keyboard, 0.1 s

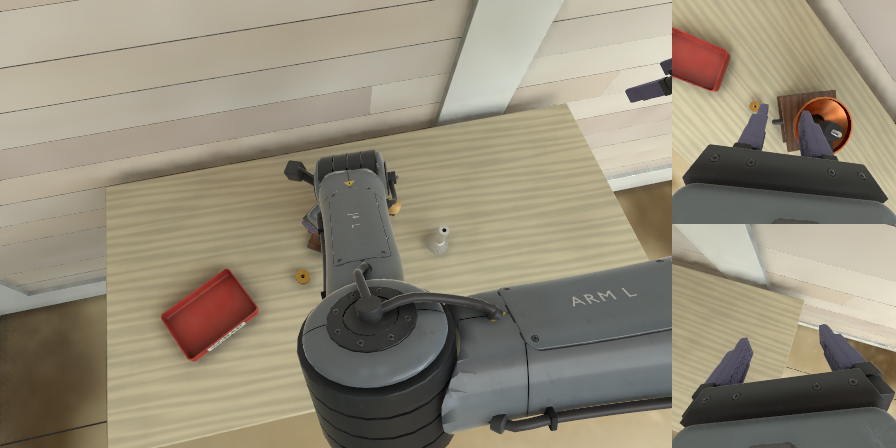R 619 689 611, -25 87 42, 79 -6 61, 94. L -31 737 344, -30 92 27, 63 -2 78, 44. Base. Camera 955, 0 92 40, 100 0 0

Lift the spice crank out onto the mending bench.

L> d13 r10 w15 i1 e1 j2
